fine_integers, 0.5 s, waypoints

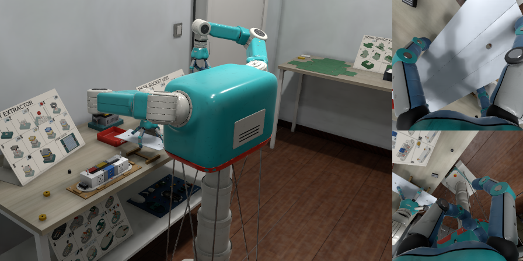R 354 -273 359, 0 0 -100, -100 0 0, 0, tips 0 18 98, 38 0 123, 0 19 87, -38 0 123. L 390 10 88, 0 -2 -100, -99 -13 0, 126, tips 0 92 111, 58 0 123, 0 -98 107, -57 0 123. Base. Camera -849 1152 912, 59 -70 -41, -75 -66 4
35401,-27316,35859,22242,-22173,28,0,0,1758,9845,3758,0,12284,0,1912,8714,-3824,0,12335,39036,1030,8797,23491,-20597,195,12610,0,9226,11094,5801,0,12299,0,-9788,10700,-5729,0,12264,0,0,0

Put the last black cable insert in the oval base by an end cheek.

35386,-27281,35870,22241,-22172,33,0,0,2201,8987,3742,0,12258,0,1964,9085,-3776,0,12268,38768,9230,14180,27165,-15745,145,12610,0,9213,11105,4561,0,12399,0,-9795,10692,-4560,0,12359,-3,0,4
